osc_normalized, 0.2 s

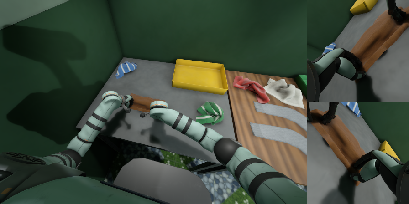R 459 99 794, 0 0 -100, 98 18 0, 21, tips 13 22 104, 18 56 105, 3 56 105. L 463 275 792, 0 0 -100, -100 7 0, 21, tips 13 -22 104, 18 -56 105, 4 -56 105. Base. Head 14 49. Camera 120 21 1382, 56 16 -81, 25 -97 -2

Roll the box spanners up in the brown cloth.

[-0.003, 0.004, -0.018, -0.003, 0.001, -0.016, 0.47, 0.000, 0.000, 0.000, 0.000, 0.000, 0.000, 0.000, 0.000, 0.000, 0.002, -0.004, -0.007, 0.000, 0.000, 0.000, 0.47, 0.000, 0.000, 0.000, 0.000, 0.000, 0.000, 0.000, 0.000, 0.000, 0.000, 0.000, 0.000, 0.000, 0.000]
